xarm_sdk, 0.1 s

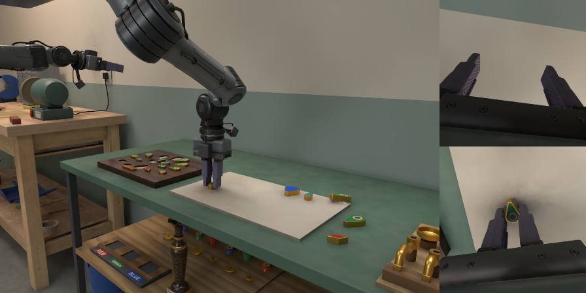R 337 -368 28, 0 0 -100, 21 -98 0, 21. L 414 246 339, 98 -3 -17, 4 100 4, 94. Base. Camera -305 -985 323, 72 66 -21, 68 -74 1
right.set_servo_cartesian([337.3, -367.8, 27.8, -179.8, 0.0, 12.1])
right.set_gripper_position(192)
left.set_servo_cartesian([413.5, 245.9, 339.5, 166.4, 79.8, 164.5])
left.set_gripper_position(850)
base.move(0.0, 0.0, 0.0)

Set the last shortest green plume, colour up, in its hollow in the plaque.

right.set_servo_cartesian([337.4, -367.8, 29.3, -179.9, -0.1, 12.0])
right.set_gripper_position(1)
base.move(0.1, 0.0, 0.0)
